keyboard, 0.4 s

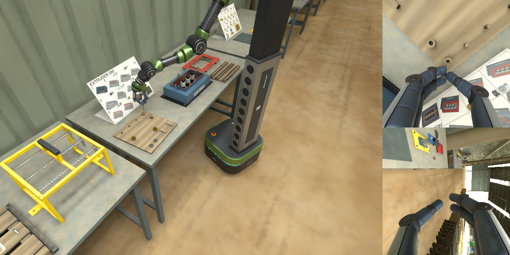R 799 599 2176, 48 34 81, 17 -94 29, 12, tips 0 -15 146, 12 14 147, -12 14 146. L -315 883 1184, 0 100 0, -97 0 -24, 0, tips 0 8 146, 12 -7 147, -12 -7 147. Base. Camera 1846, 1 68 73, 100 -1 0

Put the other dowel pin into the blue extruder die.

R> d1 w1 x1 L> d72 r31 w54 e12
